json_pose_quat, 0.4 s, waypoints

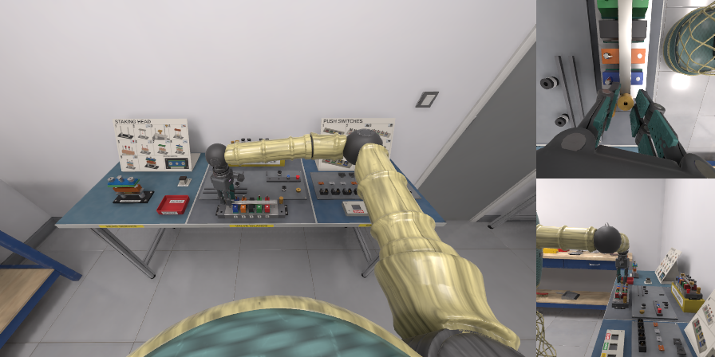R 686 73 84, 1 0 -100, -90 44 -1, 28. Head -10 42. Camera 133 -15 681, 73 -12 -67, -17 -99 0
{"arm": {"position": [0.686, 0.073, 0.084], "rotation": [0.005, -0.528, 0.849, -0.001], "gripper": 0.028}, "head": [-0.169, 0.733]}

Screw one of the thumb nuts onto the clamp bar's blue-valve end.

{"arm": {"rotation": [0.004, -0.459, 0.889, -0.002], "gripper": 0.013}}
